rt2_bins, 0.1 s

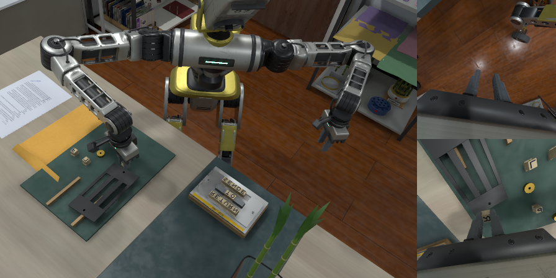R 382 -278 89, -4 2 -100, -76 -65 2, 17. L 280 399 120, 0 0 -100, -99 -14 0, 28. Base. Camera 1073 -147 1075, -63 11 -77, 2 99 13

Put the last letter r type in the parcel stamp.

0 132 149 128 130 128 151 224 128 128 128 128 128 128 190 128 128 128
